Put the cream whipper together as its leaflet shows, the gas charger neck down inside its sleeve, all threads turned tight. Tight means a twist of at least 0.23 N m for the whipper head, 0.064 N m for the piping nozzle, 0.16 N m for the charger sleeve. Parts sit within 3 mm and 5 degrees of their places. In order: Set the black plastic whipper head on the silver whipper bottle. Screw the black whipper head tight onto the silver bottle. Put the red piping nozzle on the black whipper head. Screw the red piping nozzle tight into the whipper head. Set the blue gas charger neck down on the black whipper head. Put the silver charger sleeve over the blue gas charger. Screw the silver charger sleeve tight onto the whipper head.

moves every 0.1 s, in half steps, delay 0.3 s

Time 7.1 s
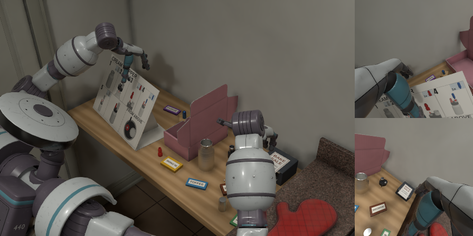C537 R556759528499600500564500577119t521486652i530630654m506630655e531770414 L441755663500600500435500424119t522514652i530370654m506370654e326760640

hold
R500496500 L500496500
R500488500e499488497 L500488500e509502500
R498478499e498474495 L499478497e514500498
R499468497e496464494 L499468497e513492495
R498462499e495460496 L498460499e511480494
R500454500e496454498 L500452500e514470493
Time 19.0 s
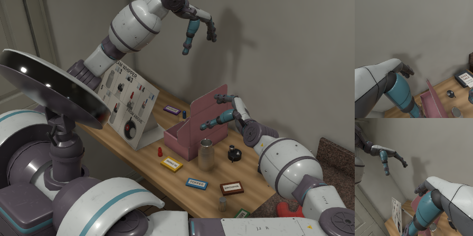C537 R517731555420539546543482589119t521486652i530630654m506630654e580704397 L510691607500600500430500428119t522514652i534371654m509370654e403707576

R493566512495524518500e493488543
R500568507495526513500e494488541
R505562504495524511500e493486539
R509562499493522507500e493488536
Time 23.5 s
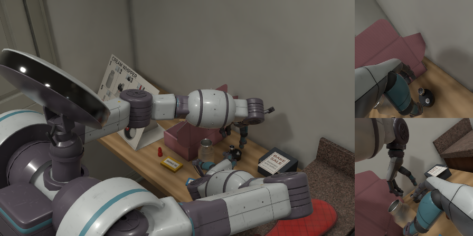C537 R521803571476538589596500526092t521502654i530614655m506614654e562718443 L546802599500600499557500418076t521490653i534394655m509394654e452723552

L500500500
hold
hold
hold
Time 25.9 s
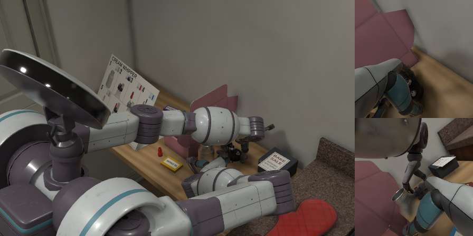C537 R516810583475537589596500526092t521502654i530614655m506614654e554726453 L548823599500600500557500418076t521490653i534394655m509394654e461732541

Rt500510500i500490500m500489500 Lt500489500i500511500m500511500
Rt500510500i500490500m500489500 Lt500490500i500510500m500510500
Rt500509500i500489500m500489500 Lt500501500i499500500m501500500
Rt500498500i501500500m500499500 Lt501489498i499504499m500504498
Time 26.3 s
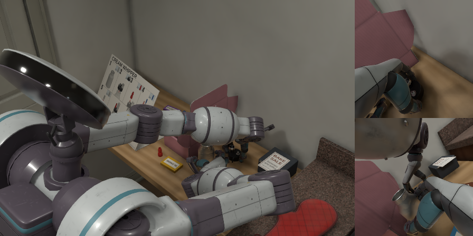C537 R516810583476537589596500526073t522511654i530604655m506604654e554725453 L548823599500600500557500418056t521481653i534404655m509404655e460732542

Rt500510499i500495499m500498499 Lt502475495i499510498m500510496
Rt501524497i500487498m500494498 Lt503467492i499515497m499515495
Rt502533494i499480497m500490498 L500498500
Rm500490498 L500484500t502467492i498518496m500518495
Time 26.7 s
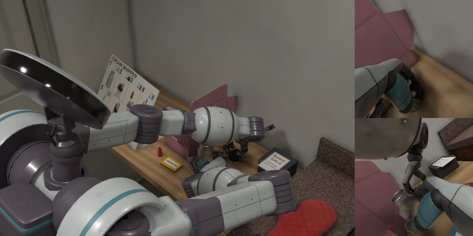C537 R516810583476537589596500526064t522514654i530598655m506598655e554725453 L548823599500600500557500418053t521479653i533407655m509406654e460732542

Rt502534493i500477496m500486497 L500468500500498500500
L500448500
R501498497 L498434497500500500500
R500488493 L498412489500504500500e469460543
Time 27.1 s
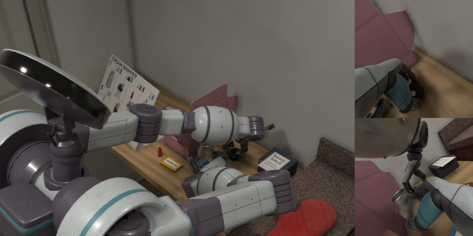C537 R516810583476537589596500526060t521517653i530597655m506598654e554726453 L549821599500600500557500418050t521478653i534407654m509407654e460732542

R503476486500502500500 L493398483e464452546
R501462473500506500500 L488392472498506501500e461452546
R493456458500510500500 L483398461498506501500e459458543
R479464441500514500500e516484484 L470412445498506501500e452468540
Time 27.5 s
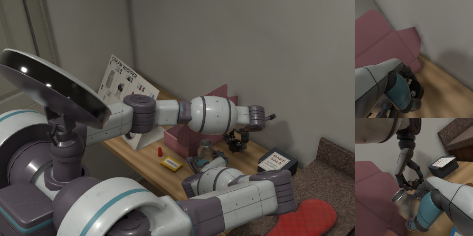C537 R516809582476538589597500526060t520517653i530597655m505597654e554725453 L548806597500600501556500417050t521478653i534408654m509407654e455726549

R470476428500518500500 L457426433498504501500e447478539
R463484424500520500500 L447440422498504501500e444472538
R460490423500520500500t505534493 L441454417497506502500e451448538
R458492424502520499500 L435468416497506502500e455428538
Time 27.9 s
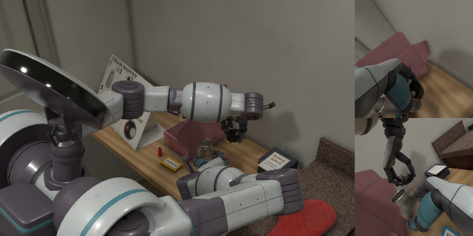C537 R515801572483538591598500518060t520517653i530597655m505597654e558721449 L543786588501600501552501415050t521478653i534408654m509407654e446718558

R460494423503520501500 L433474415497506502500e459416533
R459500422501520502500 L425484415497506502500e465414526
R462506427500520500500 L422488418497504502500e470410520
R469522444500516500500 L419496420497504502500e476410514
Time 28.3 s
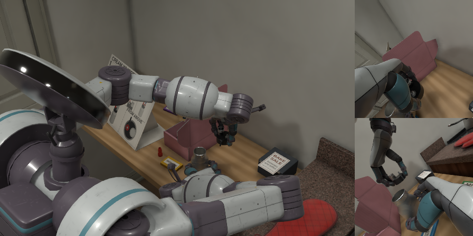C537 R508799556497538592600500504060t521517653i530597655m505597654e558724447 L531776572501600502549501413050t521478653i534408654m509407654e434708567

R478538464502512499500 L417506424495504503500e476430511
R489542483 L422514432496504505500e475468510
R497536495500502500500 L431524441498504504500e477502509
R500526500 L453534459497504502500e486518505
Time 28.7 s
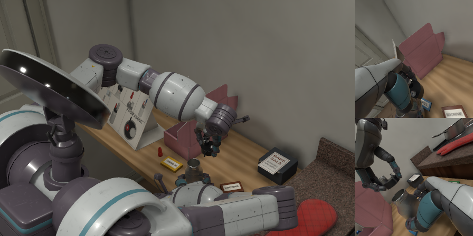C537 R501802543508538592600500491060t521517653i530597655m505597654e555733446 L515775554502600502545501411050t521478653i534408654m509407654e427690571

R499518498 L474542476e496522501
R499510498 L490542490
L498532497
L500518500t504467492i498517497
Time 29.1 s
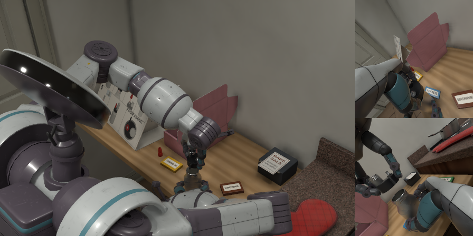C537 R500809542509538592599500490060t521517653i530597655m505597654e552739446 L502780544501600500543500410050t521478653i534408654m509407654e423687573

R499500498 L500508500500502500500
hold
hold
hold
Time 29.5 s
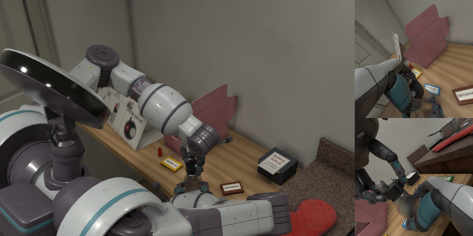C537 R501810542509538592599500490060t521517653i530597655m505597654e552739446 L502786543500600500543500410050t522478653i534408654m509407654e423691573

hold
L494502499
L489504498
L492512498
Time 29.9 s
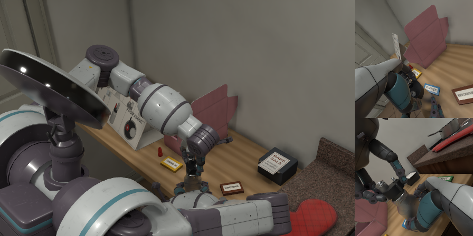C537 R500810542509538592599500490060t521517653i530597655m505597654e552739446 L502786543500600500542500409050t522478653i534408655m509407654e423691573

L497518499
L500518500
L500514500
L500508500
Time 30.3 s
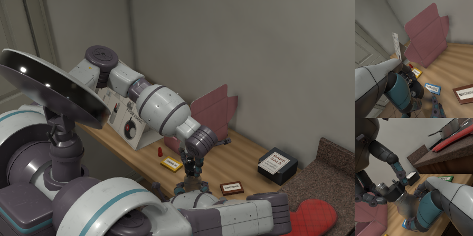C537 R500810542509538592599500490060t522517653i530597655m505597654e552739446 L500787543500600500542500409050t522478653i534408655m509407654e422692573

hold
hold
L500504500500542500500e481476508
L498504501501584502500
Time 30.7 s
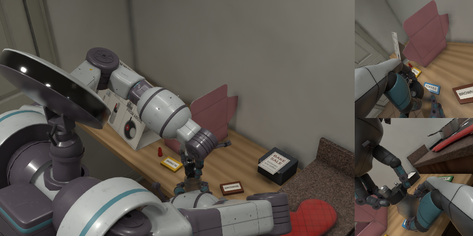C537 R501810542509538592599500490060t522517653i530597655m505597654e552739446 L501790543500600500542500409050t522478653i534408655m509407654e423694573

L497504502501606502500e429450520
L498504504498608501500
L498504504498608501500e401456519
L498504504500608500500e399460515
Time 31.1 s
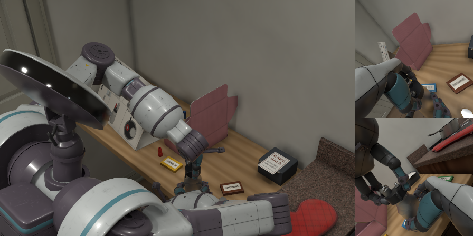C537 R501810541509538592599500490060t522517653i530597655m505597654e552739446 L501790543500600500506500400050t522478653i534408655m509407654e419690574

Ri499477495m501487497 L501504504500608500500t501467492m499516496
L501504504497606499500e413462504
L499506506497602499500e440448497
L501506504497598499500
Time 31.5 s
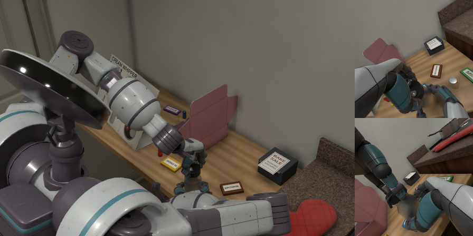C537 R500810542510538592599500490060t522517653i530597655m505597654e552739446 L501790543499600501435500424050t523479653i534408654m509408654e401680578

L501506504497574499500e505438489
L502504506499544498500
L501504504500524500500
L501506504498520501500t499466492m500515496
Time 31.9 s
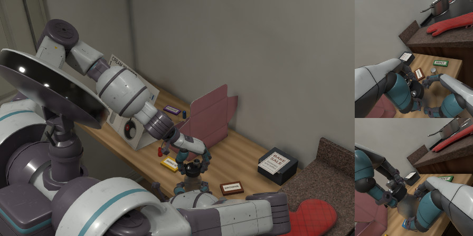C537 R500810542510538592599500489060t522517653i530597655m506597654e552739446 L501790543499600501401499485050t523479653i534408654m508408654e390669577

L501506504498520501500
L501506504500520500500e522478493
L499506503500518500500e518486495
L501506504501518502500e517490496
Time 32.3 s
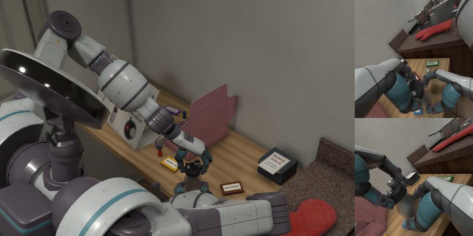C537 R501810542510538592599500489060t522517653i530597655m506597654e552739446 L501790543500600500400500504050t523479653i534408654m508408654e393661575

L501506504499520503500e513496498
L501506504499520503500e509500499
L499506503500520500500e507502500
L501506504500520500500e501508502
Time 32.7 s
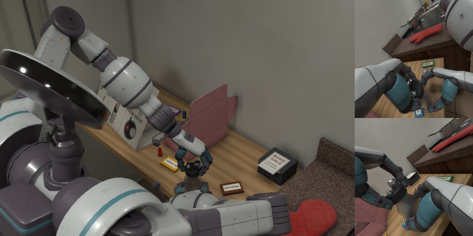C537 R501810542510538592599500489060t522517653i530597655m506597654e552739446 L501790543500600500402500518050t522479653i534408654m509408655e397657574

L499506503500520500500
Rt501534493m501488498 L501506502501518502500e479546512
L500508500501518502500
L500508500498520501500
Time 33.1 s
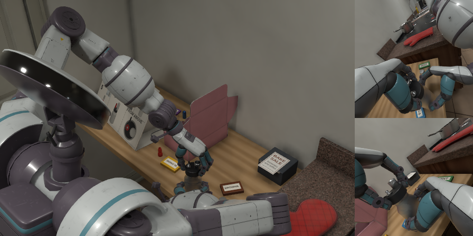C537 R501810542510538592599500489060t523517653i530597655m506597654e552739446 L501790543500600500405500531050t522479653i534408654m509408655e397657574

L499506503498520501500
L501506504500518500500
L501506502500518500500
L500506500501518502500
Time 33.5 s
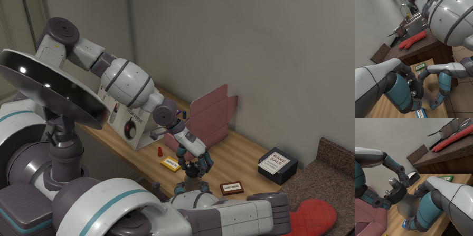C537 R501810542510538592599500489060t522517653i530597655m506597654e552739446 L501790543500600500410500544050t522479653i534408654m509408655e390667577

L501508502501518502500
L502506503500520500500
L501506502498528501500e504536502
L501508502501550502500t499467492
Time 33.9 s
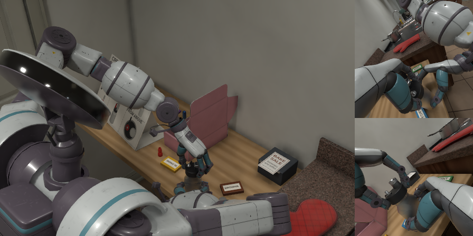C537 R501810542510538592599500489060t522517653i530597655m506597654e552739446 L501789543500600500416500555050t522479653i534408654m509408655e386676578

L503506501501570502500e537552501
L503506501499586503500e561546497
L504506499499598503500
L504506499501604502500e603524488
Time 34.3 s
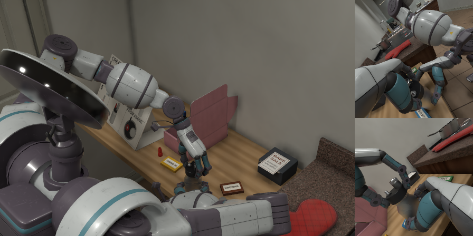C537 R501810542510538592599500489060t522517653i530597655m506597654e552739446 L501790543501600500434500575050t522479653i534408654m509408655e387684579

L503506498502606503500
L503506498502608503500e616502479
L503506498503608505500
Rt500534493 L503504498503608505500e605490472
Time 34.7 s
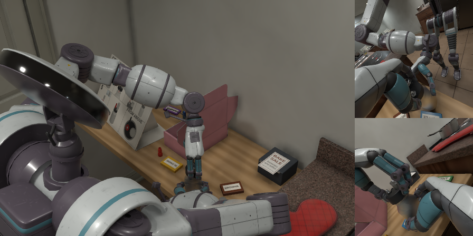C537 R501810542510538592599500489060t522517653i529597655m506597655e552739446 L501790543502600499497501600050t521478653i534408654m509408655e400692578

L503504498504608502500e593484470
L503504498504608502500
L502504496504608502500e569476473
L502504496504580502500
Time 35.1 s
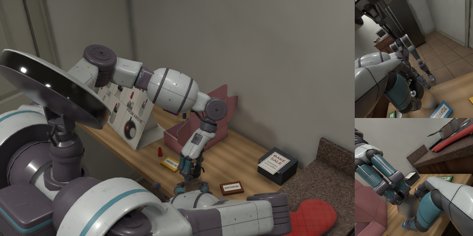C537 R501810541510538592599500489060t522517653i529597655m506597655e552739446 L501790543501600499568501574050t521478653i534408654m509407655e421692574

L503504498503540501500
hold
hold
L502504499t501469493i498515497
